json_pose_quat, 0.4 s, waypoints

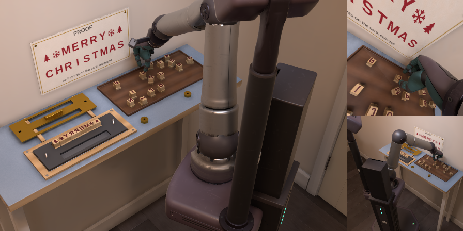R 456 -303 58, 0 0 -100, 88 -48 0, 12, tips 16 28 124, 15 67 125, 6 43 74, -10 40 66, -21 39 59. Base. Camera -205 874 1013, 31 -68 -66, -90 -43 2
{"arm": {"position": [0.456, -0.303, 0.058], "rotation": [0.001, 0.861, 0.508, -0.002], "gripper": 0.012, "thumb": [0.016, 0.028, 0.124], "index": [0.015, 0.067, 0.125], "middle": [0.006, 0.043, 0.074], "ring": [-0.010, 0.040, 0.066], "little": [-0.021, 0.039, 0.059]}, "base": [0.000, 0.000, 0.000]}

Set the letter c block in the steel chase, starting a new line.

{"arm": {"position": [0.457, -0.301, 0.057], "index": [0.015, 0.066, 0.125], "ring": [-0.010, 0.040, 0.065]}}
